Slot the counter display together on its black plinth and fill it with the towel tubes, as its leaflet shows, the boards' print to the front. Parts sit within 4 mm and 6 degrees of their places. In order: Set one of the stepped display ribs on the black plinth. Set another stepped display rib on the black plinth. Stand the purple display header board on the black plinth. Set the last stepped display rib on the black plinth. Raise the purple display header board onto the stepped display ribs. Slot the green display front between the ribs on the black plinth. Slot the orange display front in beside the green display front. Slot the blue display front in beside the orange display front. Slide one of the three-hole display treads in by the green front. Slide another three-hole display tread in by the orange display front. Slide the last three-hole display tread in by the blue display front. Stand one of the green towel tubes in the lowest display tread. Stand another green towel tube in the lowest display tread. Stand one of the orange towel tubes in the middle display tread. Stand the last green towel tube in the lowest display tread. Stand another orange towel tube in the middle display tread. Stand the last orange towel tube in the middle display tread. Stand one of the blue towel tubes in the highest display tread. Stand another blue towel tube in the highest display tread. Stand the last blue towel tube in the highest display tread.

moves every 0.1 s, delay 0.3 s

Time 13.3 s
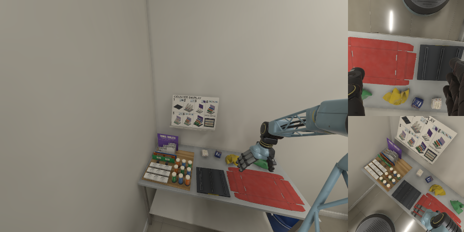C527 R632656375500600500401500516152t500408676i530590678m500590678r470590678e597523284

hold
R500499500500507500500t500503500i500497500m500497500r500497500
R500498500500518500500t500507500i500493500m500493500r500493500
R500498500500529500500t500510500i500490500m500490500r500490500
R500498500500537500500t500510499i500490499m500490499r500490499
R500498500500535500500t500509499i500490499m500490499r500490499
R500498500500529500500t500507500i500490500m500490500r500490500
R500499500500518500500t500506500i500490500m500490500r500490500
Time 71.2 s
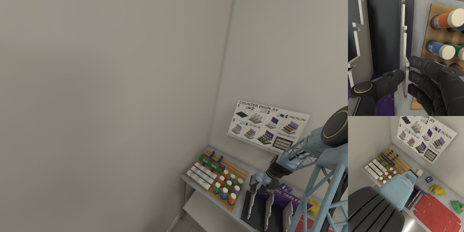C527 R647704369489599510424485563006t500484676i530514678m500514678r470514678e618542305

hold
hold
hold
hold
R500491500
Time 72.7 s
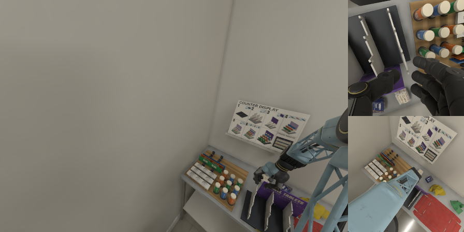C527 R650679366493598518460480590021t500477676i530521679m500521678r470522678e603528292

R532505496504541499500
R527506498503538499500
R519505500503535498500
R510506502502525498500
R504507501501514498500
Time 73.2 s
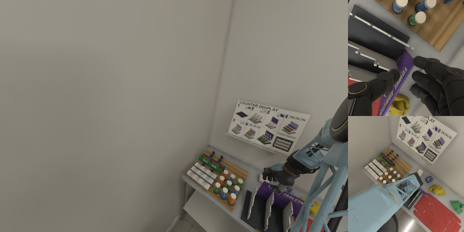C527 R663680364509596525534473590022t500477676i530522679m500522678r470522678e599528296

R502506500500506498500
R500503500
R499501501500500500500
R500500500
hold
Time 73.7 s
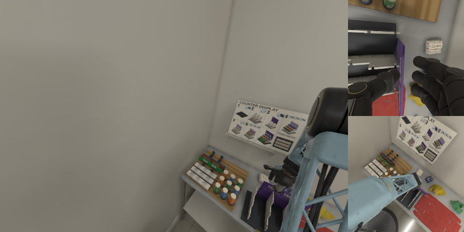C527 R668683365519595523561470573022t500477676i530522679m500522678r470522678e595529302

hold
hold
R500503500501500500500
R501507500
R501510500
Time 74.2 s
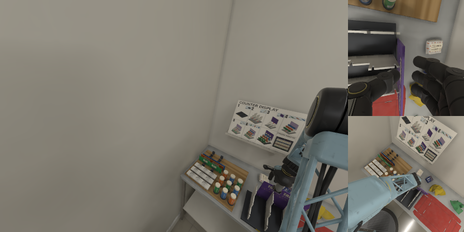C527 R668683365519595523561470573022t500477676i530522679m500522678r470522678e595529302

R501511501
R501510502
R501509502
R500507501t500503500i500496500m500497500r500497500
R500504500t500505500i500494500m500494500r500494500
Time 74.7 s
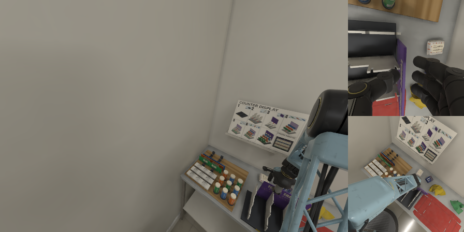C527 R668688365519595524561469573022t500477676i530522679m500522678r470522678e599532304

Rt500505500i500494500
Rt500505500i500494500m500494500r500494500
R500500500t500505500i500494500m500494500r500494500
Rt500505500i500494500m500494500r500494500
Rt500505500i500493500m500494500r500494500
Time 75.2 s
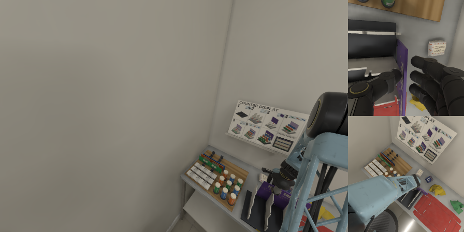C527 R668690365519595524561469573012t500481676i530516679m500516678r470517678e600533305

Rt500505500m500495500r500494500
Rt500507497i500496498m500496498r500496498
Rt500516492i500492495m500493496r500493496
Rt500524487i500488493m500489494r500489494
hold
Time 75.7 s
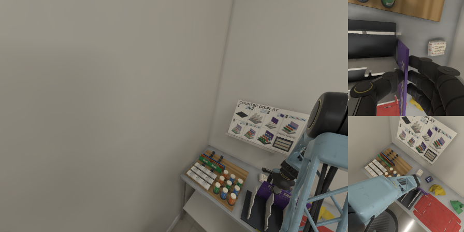C527 R668690365519595524561469573001t500485677i530509679m500510679r470510679e600533305

Ri500487495m500488495r500488495
R500499501
R501496502
R502490502
R502481502
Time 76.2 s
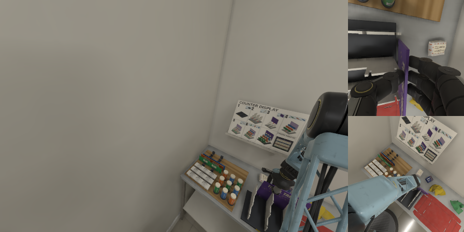C527 R668690366519595524561469573000t500487675i530509678m500509678r470509678e600533305

R504469505
R506454511499500500500
R508442515498500501500
R506436516497500502500e474489492
R500439513496499503500
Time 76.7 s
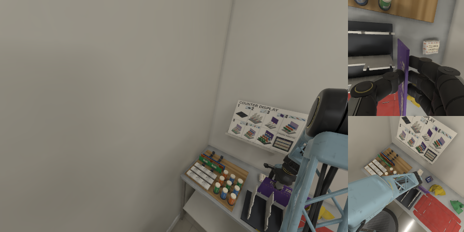C527 R670677369519595524561469573000t500487675i530509678m500509678r470510678e593529301

R489451507494499504500
R480469500493500504500
R472489496493500504500
R472505495494500504500
R481513496
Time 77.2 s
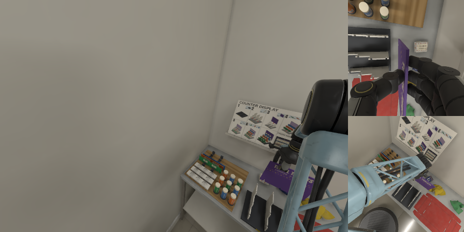C527 R667649373513598516562479576000t500487675i530509678m500509678r470510678e582523296

R490512498
R496506499
R499501500
hold
R500500500499499500500
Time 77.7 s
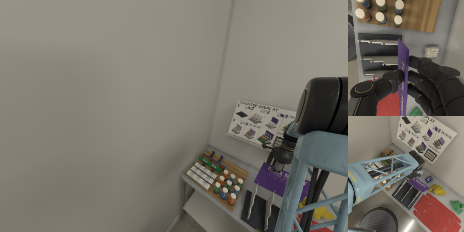C527 R658653371509599511563485577000t500487675i530509678m500509678r470510678e580523297

hold
hold
hold
R500500499501501499500
R499501499501501498500
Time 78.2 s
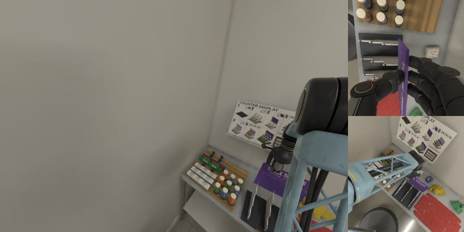C527 R658653371509599511562486577000t500487675i530509678m500509678r470510678e580523297

R499502500
R500503500
R500505500
R500505499
R500505500
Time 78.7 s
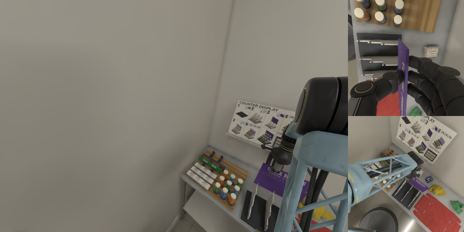C527 R658654371511599512562484577000t500487675i530509678m500509678r470510678e579523297

R500505500
R500506500
R500505500
R500504500
hold
